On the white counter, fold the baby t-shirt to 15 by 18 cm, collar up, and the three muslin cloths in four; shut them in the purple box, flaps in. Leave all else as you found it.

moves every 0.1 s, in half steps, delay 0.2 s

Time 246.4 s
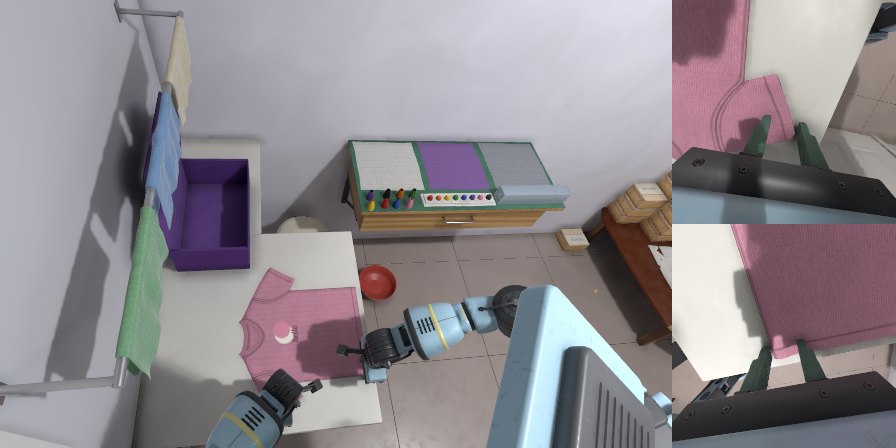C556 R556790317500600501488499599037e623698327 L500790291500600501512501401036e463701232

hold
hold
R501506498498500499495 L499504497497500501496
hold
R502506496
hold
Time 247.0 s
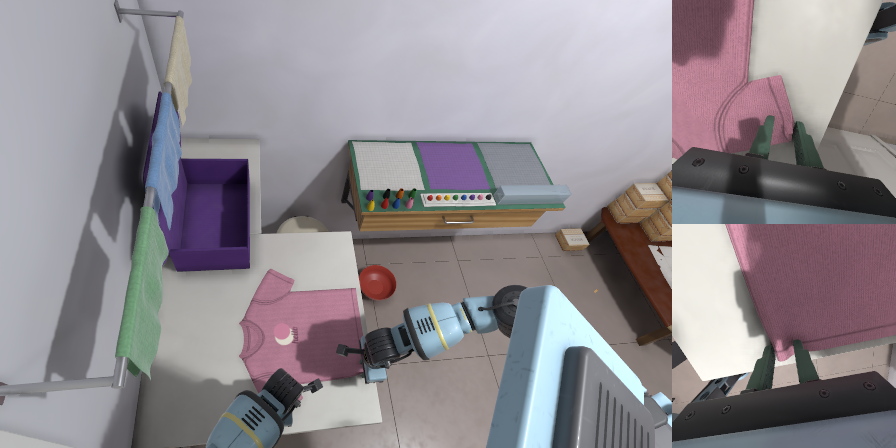C556 R556790317500600501488499599027e623698327 L500790291500600500512500401028e463702232

R502506496498500499496 L501506498500500500495
hold
hold
R503506499
R503506499497500501495 L499504497498500499495
hold
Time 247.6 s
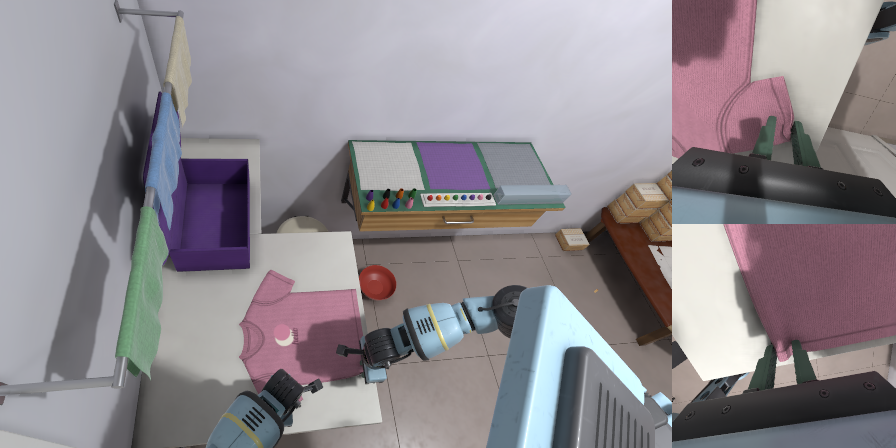C556 R556790317500600501488499599023e623698327 L500790291500600501512501401023e463702232

hold
hold
R501506498498500499495 L501504498498500499496
hold
hold
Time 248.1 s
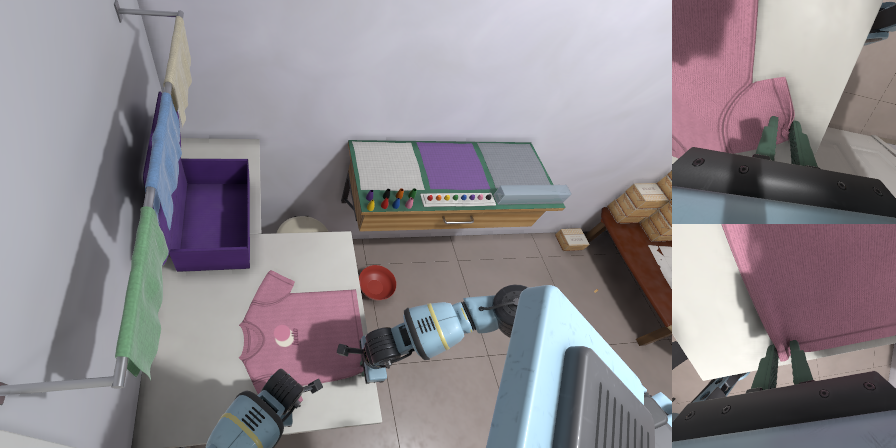C556 R556790317499600500488499599014e623698327 L500790291500600501511501401014e463701232

hold
R502506496498500499493 L499506497498500499493
R502506496498500499493 L499506497498500499493
hold
hold
hold
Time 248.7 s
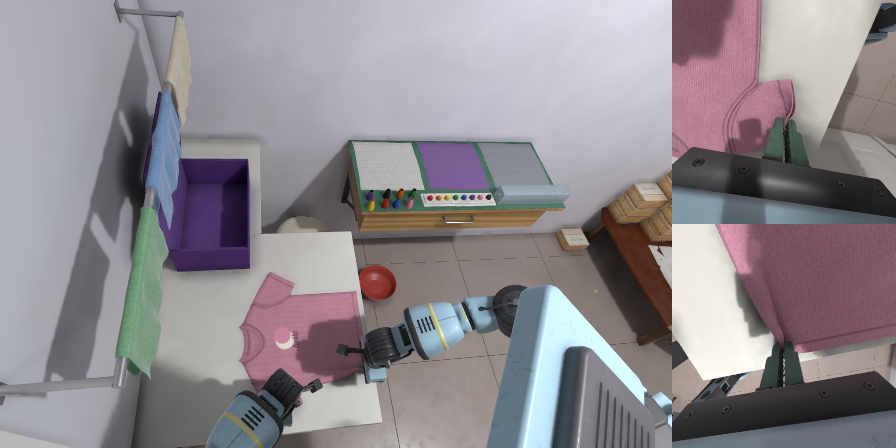C556 R556790317500600500488500599004e623698327 L500790291500600501511500401005e463701232

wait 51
L501496498
R501504498 L500486500
R501500498 L498474504499500502495
R499498497500500500500 L498468504
R500492496 L498462504
R499486491 L498456504
R500478489 L499448506
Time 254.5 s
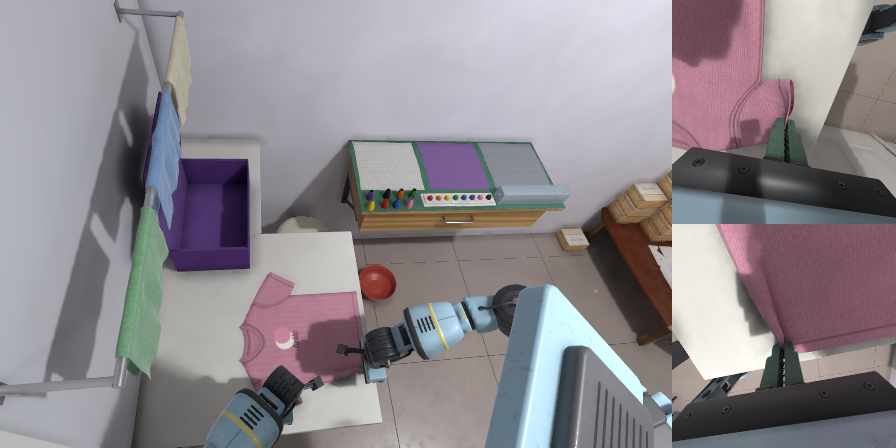C556 R556789317500600500488500599004e623698327 L500785292499600500511500401003e462699231

R499474487 L497442507
R498470484 L497438507
R500466480 L497436503
R500460480 L497434501501500498500
R500454480 L497432501
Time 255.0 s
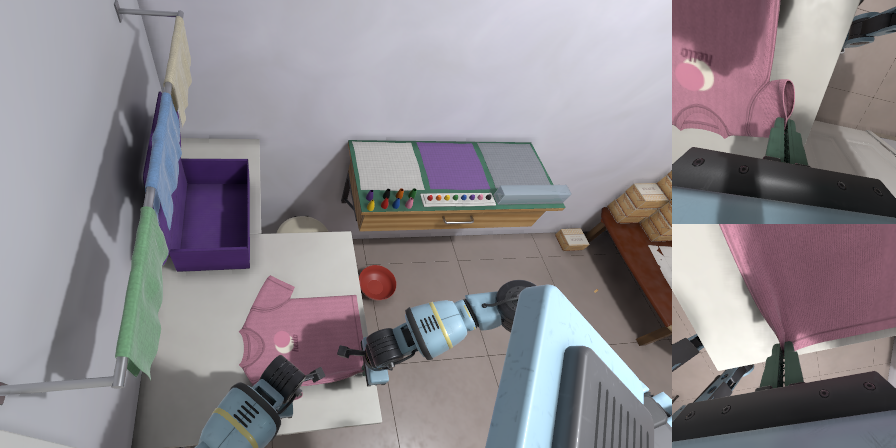C556 R556782314500600500488500599004e623693329 L499769293499600500511500401003e460693230

R498446480 L498430499502500501500
R499440478503502499500e495456507 L496426500e493466491
R500434476e495450507 L496424498503500499500
R498428475502500501500 L496422498504500500500
R499426478502500501500 L498424499
